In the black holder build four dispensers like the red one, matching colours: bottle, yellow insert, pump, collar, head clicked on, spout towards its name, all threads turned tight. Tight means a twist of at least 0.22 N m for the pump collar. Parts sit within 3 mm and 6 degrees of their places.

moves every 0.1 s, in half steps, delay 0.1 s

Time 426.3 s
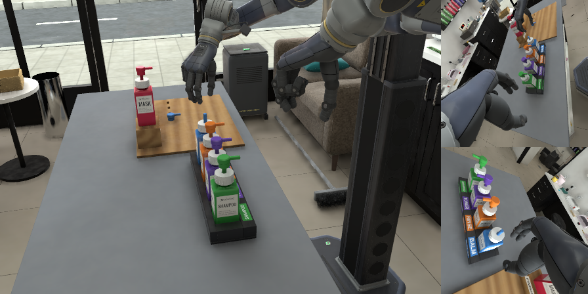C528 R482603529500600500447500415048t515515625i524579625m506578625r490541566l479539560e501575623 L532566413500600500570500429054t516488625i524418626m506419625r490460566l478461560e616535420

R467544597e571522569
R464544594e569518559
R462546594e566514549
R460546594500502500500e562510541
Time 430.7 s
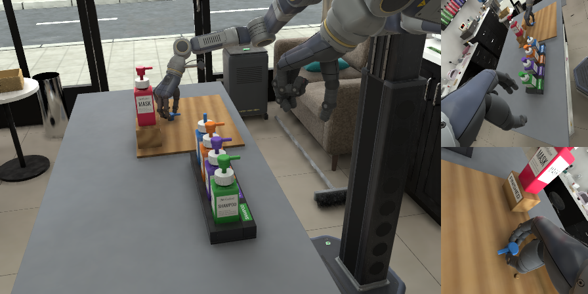C528 R448647599500600500447500415022t515529623i523566625m506566625r490540559l479540554e532587644 L532566413500600500570500429054t516488625i524418626m506419625r490460566l478461560e616535420

R502472500
R504456492r500501498l500501499
R511444480e497478516
R522438457e497476516
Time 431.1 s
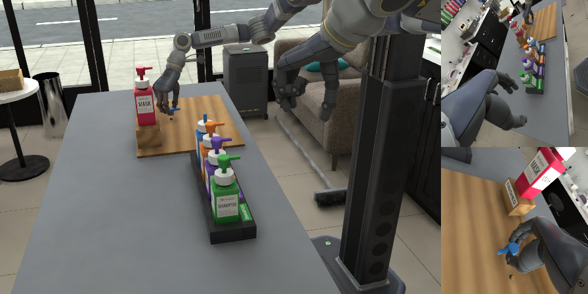C528 R448640597500600500447500415022t515529623i523566625m506566625r490542557l478540552e532585646 L532566413500600500570500429054t516488625i524418626m506419625r490460566l478461560e616535420

R531438435r499501499l500501499
R536440424
R536442420
R536444420498498500500e474482499
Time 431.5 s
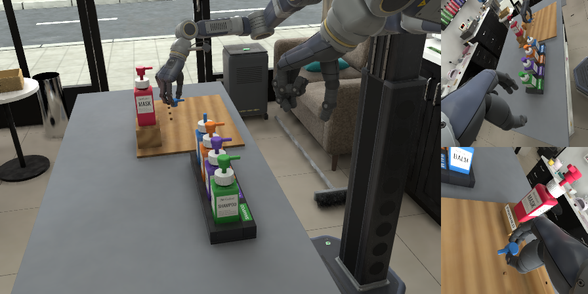C528 R455627583500600500447500415021t515529623i523566625m506566625r490542556l478542551e532581648 L532566413500600500570500429054t516488625i524418626m506419625r490460566l478461560e616535420

R536446422
R538452418
R540460414498498500500
R542466412e457490476
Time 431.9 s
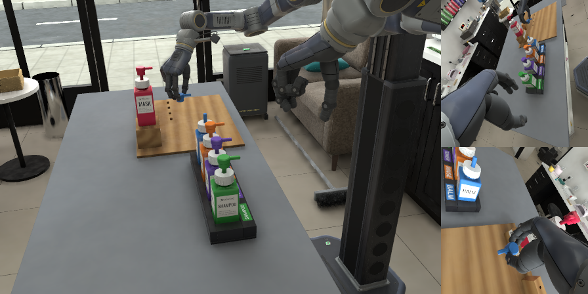C528 R462616565500600499448499415021t515529623i523566625m506566625r489543556l478542551e525578647 L532566413500600500570500429054t516488625i524418626m506419625r490460566l478461560e616535420

R542470412498498500500e451488470
R542472412e448492462
R540472412498498500500e446494453
R540472412e443490445
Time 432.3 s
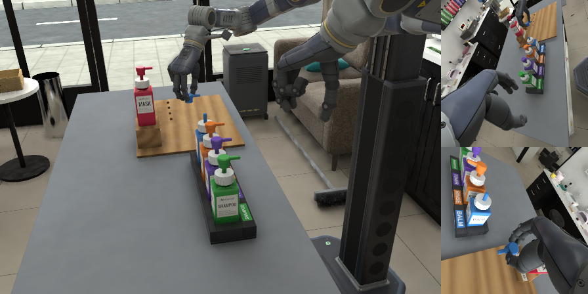C528 R471609545500600498449498414021t515529623i523566625m506566625r489543556l478542551e515576640 L532567413500600500570500429054t516488625i524418626m506419625r490460566l478461560e616535420

R540472412e443488439
R538474422498500502500e451488440
R533478433e461490444
R526484449498500500500e470494453
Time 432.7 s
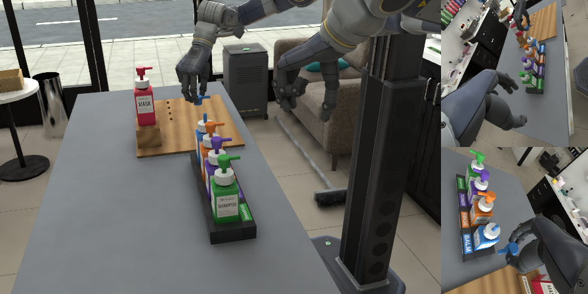C528 R479604526499600498449498414021t515529623i523566625m506566625r489543556l478542551e503573627 L532567413500600500570500429054t516488625i524418626m506419625r490460566l478461560e616535420

R520490461e478494461
R513496475
R509498486
R504498496
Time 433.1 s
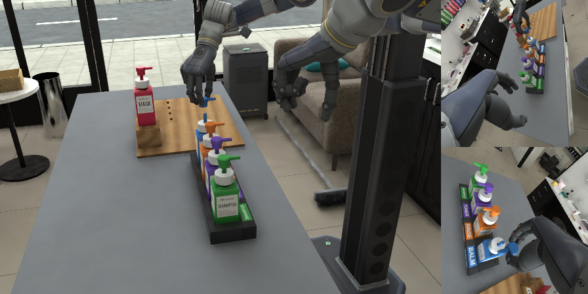C528 R483602518499600497449497414021t515529623i523566625m506566625r489543556l478542551e498572619 L532567413500600500570500429054t516488625i524418626m506419625r490460566l478461560e616535420

R502498500
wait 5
R500500504
hold
hold
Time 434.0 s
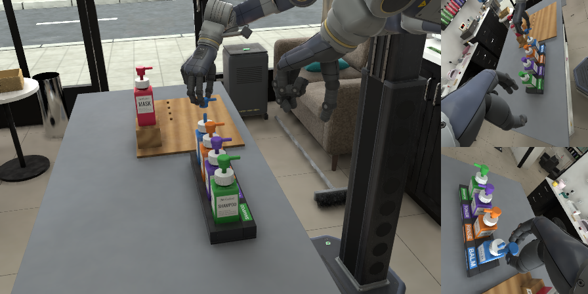C528 R483602518499600497449497414021t515529623i523566625m506566625r489543556l478542551e497572618 L532567413500600500570500429054t516488625i524418626m506419625r490460566l478461560e616535420

hold
R504500494t500513497i499493499m500492498
R507502486t500516496i499492498m500491497
R509506482t501517496i499491498
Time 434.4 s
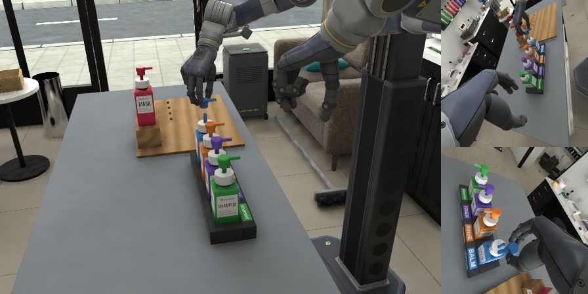C528 R483602517499600497450497414021t515529624i523565625m506565625r489543556l478542551e497572617 L532567413500600500570500429054t516488625i524418626m506419625r490460566l478461560e616535420

R507510484t501518495m499490497
R504510490m499490496r500501500
R504510498
R504510502
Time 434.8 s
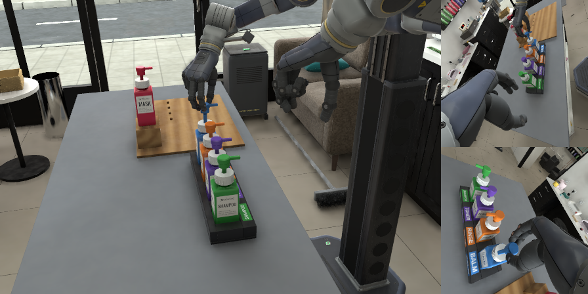C528 R484604513499600497449497414020t515530624i523565625m506565625r490543556l478542551e496573614 L532567413500600500570500429054t516488625i524418626m506419625r490460566l478461560e616535420

R502508502
R500510502
R500514504
R500518504
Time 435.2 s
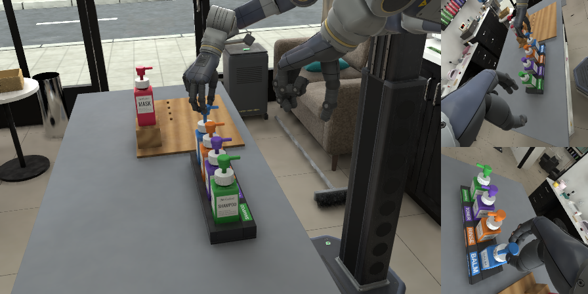C528 R484606513499600497449497414020t515529624i523564625m506564624r490543556l478542551e497574614 L533566413500600500570500429054t516488625i524418626m506419625r490460566l478461560e616535420

R500520504
R500520504m500493498
hold
R498512504t502520494
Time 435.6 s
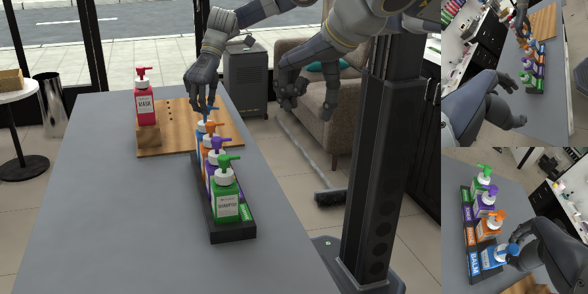C528 R484606513498600496450496414020t515528624i523563625m506563622r490543556l478542551e497575614 L533566413500600500570500429054t516488625i524418626m506419625r490460566l478461560e616535420

R498504504
R500504504
hold
hold
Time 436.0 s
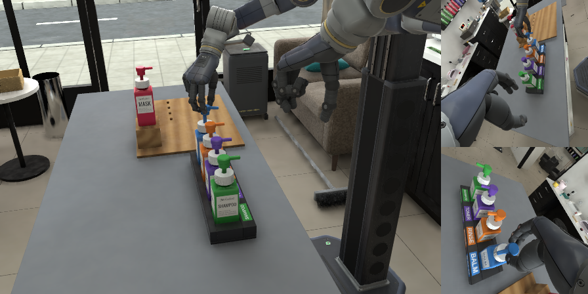C528 R484606513499600497450497414020t515528624i523563625m506564623r490543556l478542551e497575614 L532567413500600500570500429054t516488625i524418626m506419625r490460566l478461560e616535420

hold
R500500504
R500496504e494490500
R500494502
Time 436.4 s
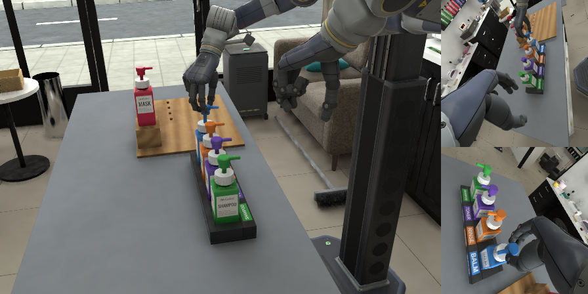C528 R484606513499600497449497414020t515529624i523564625m506564624r490543556l478542551e497574614 L533567413500600500570500429054t516488625i524418626m506419625r490460566l478461560e616535420

R502492502i499492497m500491497
hold
hold
hold
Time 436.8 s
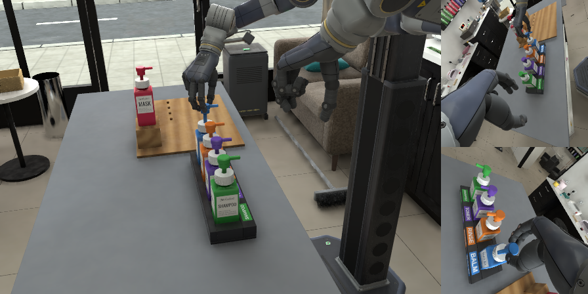C528 R484605513499600497449497414020t515529624i524564625m506564624r490543556l478542551e496573614 L532566413500600500570500429054t516488625i524418626m506419625r490460566l478461560e616535420

hold
R498500498508498498500
R496502496516496497500
R498504496512498497500
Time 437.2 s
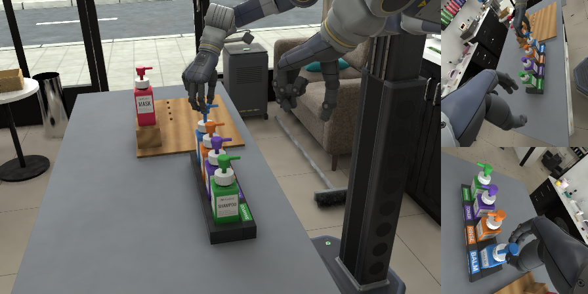C528 R484605513500600501450501413020t515529624i524564625m506564624r490543556l478542551e495572613 L532566413500600500570500429054t516488625i524418626m506419625r490460566l478461560e616535420

R502508500
R502512504
R502516506
R502520504t501518495i499492498m500490497
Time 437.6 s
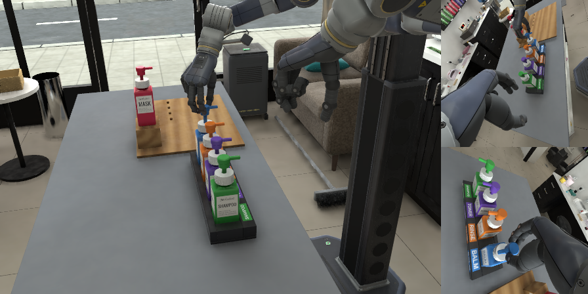C528 R484606512501600504451504413020t515529624i524564625m506564624r490543556l478542551e494570610 L533566413500600500570500429054t516488625i524418626m506419625r490460566l478461560e616535420

R502524504502500500500
R502524504t502519494m500492498
hold
R502502506
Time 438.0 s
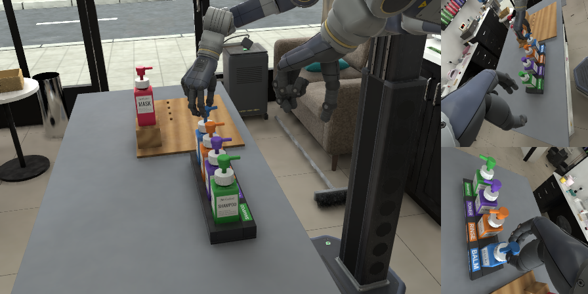C528 R484608512501600505451505413019t515530624i524564625m506564624r490543556l478542551e494571610 L532567413500600500570500429054t516488625i524418626m506419625r490460566l478461560e616535420

R504492506
hold
hold
R502498502
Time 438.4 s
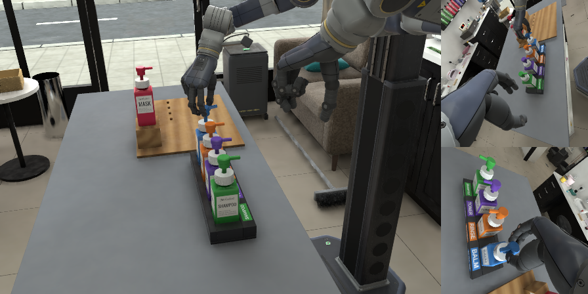C528 R484607513501600505451505413019t516530624i524564625m506565625r490543556l478542551e494571610 L532567413500600500570500429054t516488625i524418626m506419625r490460566l478461560e616535420

hold
Rt501513496i499494498m500493497
R502496502t500504499i500498499m500498499
Rt500499500i500501500m500501500
R502496502t500498500i500502500m500502500
R502492504t500497500i500503500m500503500
R502480504494500502500t500496500i500504500m500504500
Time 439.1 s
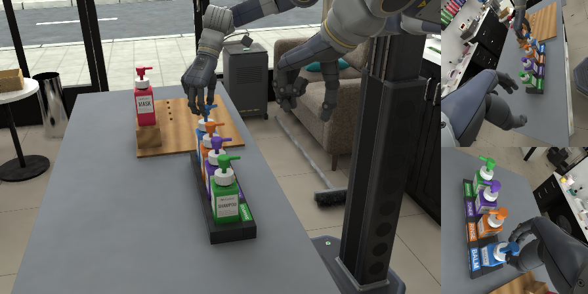C528 R484607512501600505451505413023t516528624i524566625m506566625r490543556l478542551e494571610 L532567413500600500570500429054t516488625i524418626m506419625r490460566l478461560e616535420

R502470506490500502500t500492500i500507500m500507500r500498503l501498504
R507474514492500502500r500499503l500499503e505494520
R511484523r500498506l501498505
R513494525r500499504l500500503
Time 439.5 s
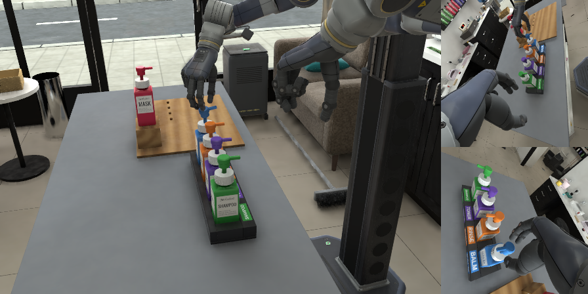C528 R484602513500600500451500413037t516521624i524573625m506573625r490542559l478540554e495570613 L532566413500600500570500429054t516488625i524418626m506419625r490460566l478461560e616535420

R513500523l500500503
R507504514i499500500r500500502l500500502
R504506506m501500500r500500502
R502514504r500500502l501500501
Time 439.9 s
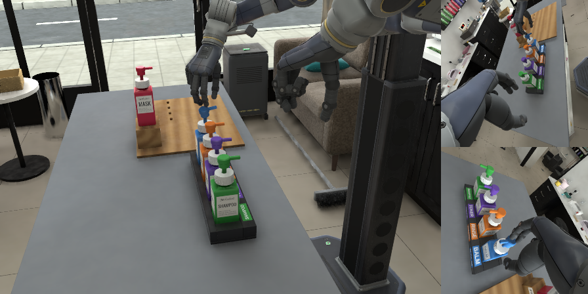C528 R486602517500600500451500413039t515519624i524574625m506574625r490541563l478540557e496571616 L532567413500600500570500429054t516488625i524418626m506419625r490460566l478461560e616535420

R502524504r500500502l501500501
R502528506
R504538510m500501502l500500501
R501548512i500502501m500502503
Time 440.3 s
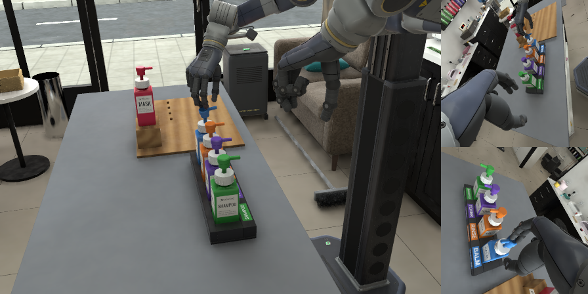C528 R486603517498600498451498413038t515519624i523573624m506573623r490541565l479539559e498573617 L533566413500600500570500429054t516488625i524418626m506419625r490460566l478461560e616535420

R501558514
R499550512i501504502m500506504
Ri501506503
Ri501506503m500508505
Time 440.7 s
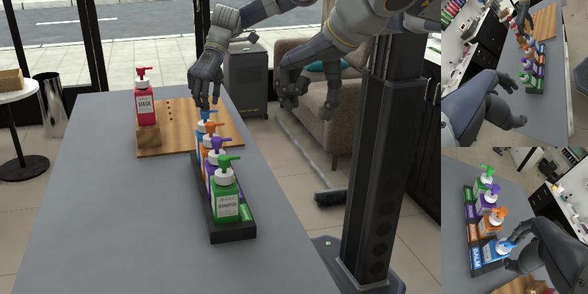C528 R487605518497600495451494413036t515519624i523571624m506570623r490541566l478540559e500576619 L533566413499600500570500429054t516488625i524418626m506419625r490460566l478461560e616535420

Ri501507503m500509505
R498544508t500496501i501512503m500514505
R498516508t500487500i502523501m500526503e484482489
R498488508t500481500i502534499m500537501
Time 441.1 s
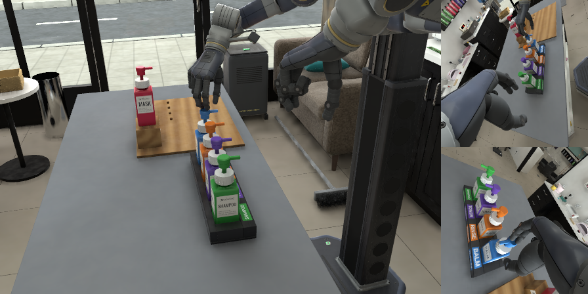C528 R487605518497600495451494413041t515517625i523573625m506573624r490541566l478540559e500576620 L533566413499600500570500429054t516488625i524418626m506419625r490460566l478461560e616535420

R498478508i501533497m499536499
R503470514i499507499m500513498
R514462533i499492501m500492500
R522454551i499489501m500486501
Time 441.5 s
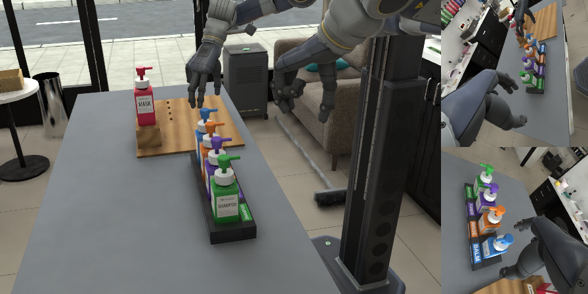C528 R487600521500600500451500413090t515500624i524603625m506607625r490541566l478540559e497571619 L532567412500600500570500429054t516488625i524418626m506419625r490460566l478461560e616535420

R523448569i500494500
R522446581m500496500e527476563
R520452577
R519458565
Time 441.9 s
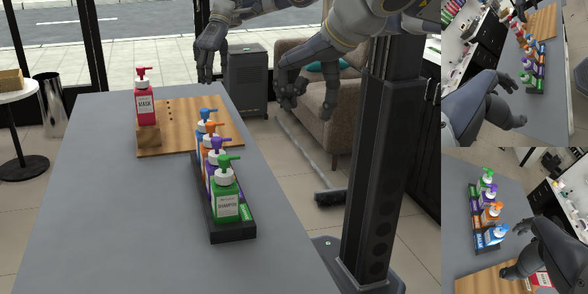C528 R491589536499600500451500413080t515499624i524594625m506595625r490541566l478540559e502567630 L533566413500600500570500429054t516488625i524418626m506419625r490460566l478461560e616535420

R516468553
R514478543
R511488531
R507496520
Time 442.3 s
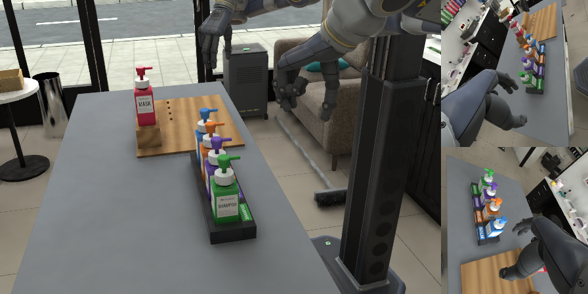C528 R495583546500600500451500413080t515499624i524594625m506595625r490541566l478540559e508565639 L532566413500600500570500429054t516488625i524418626m506419625r490460566l478461560e616535420

R504500510
hold
hold
hold
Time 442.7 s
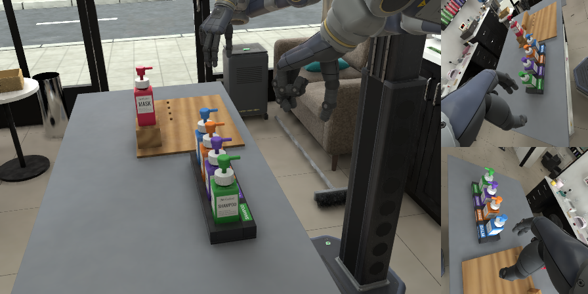C528 R495582548500600500451500413080t515499624i524594625m506595625r490541566l478540559e510566641 L532566413500600500570500429054t516488625i524418626m506419625r490460566l478461560e616535420

R502500502
hold
hold
hold
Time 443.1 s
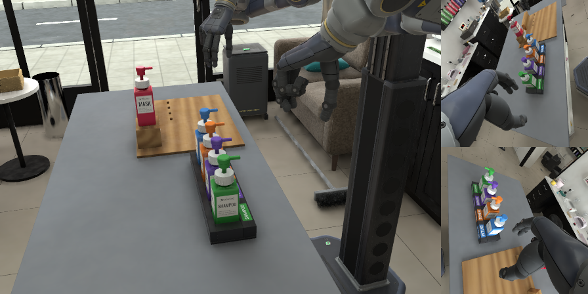C528 R495583548500600500451500413080t515499624i524594625m506595625r490541566l478540559e510566641 L532566413500600500570500429054t516488625i524418626m506419625r490460566l478461560e616535420

hold
hold
hold
hold
